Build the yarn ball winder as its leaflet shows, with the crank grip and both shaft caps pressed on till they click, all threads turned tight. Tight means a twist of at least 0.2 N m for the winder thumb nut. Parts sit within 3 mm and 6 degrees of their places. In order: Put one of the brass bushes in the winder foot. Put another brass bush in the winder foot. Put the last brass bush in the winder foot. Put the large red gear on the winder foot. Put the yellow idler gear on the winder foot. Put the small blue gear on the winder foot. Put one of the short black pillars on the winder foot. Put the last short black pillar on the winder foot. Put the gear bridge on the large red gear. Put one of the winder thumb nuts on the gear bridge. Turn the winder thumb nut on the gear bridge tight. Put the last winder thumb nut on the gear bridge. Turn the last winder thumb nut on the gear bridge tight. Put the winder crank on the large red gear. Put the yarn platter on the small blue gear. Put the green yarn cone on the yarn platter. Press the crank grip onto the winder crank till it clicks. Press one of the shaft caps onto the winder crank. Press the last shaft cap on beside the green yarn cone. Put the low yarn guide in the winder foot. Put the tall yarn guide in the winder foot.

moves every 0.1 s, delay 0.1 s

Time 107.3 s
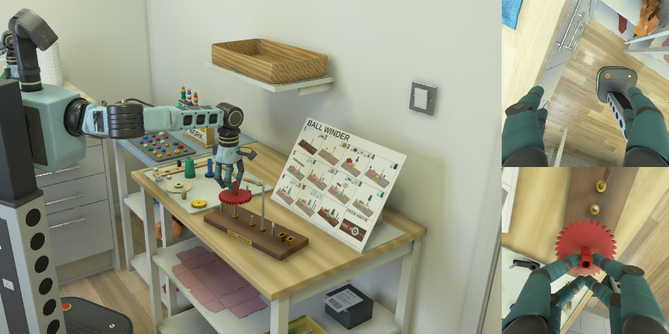C523 R486674613500600500453500412012t519487631i519515631m481505630r481494630e423609573 L278644749500600500589500455112t519566631i519434631m481434631r481566631e220623712

R499535500
R499535500
R499529500
R499521500
R499513500
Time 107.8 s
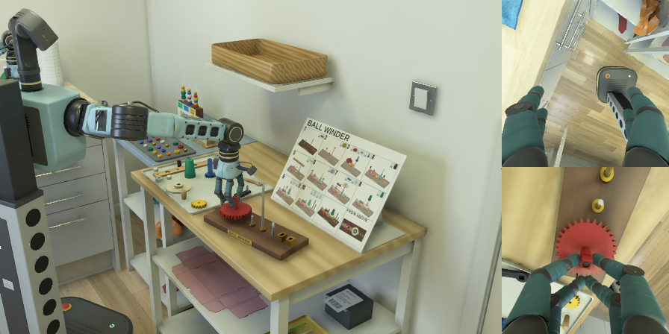C523 R486686613500600500453500412011t519487631i519515631m481505630r481494630e424610573 L278644749500600500589500455112t519566631i519434631m481434631r481566631e220623712

hold
Ri500482492
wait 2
Rt500505498i500491496m500492496r500508496
Rt500501500i500501500m500501500r500501500
R500500500t500498500i500502500m500502500r500498500
Rt500496500i500504500m500504500r500496500
Rt500489500i500510500m500515500r500485500
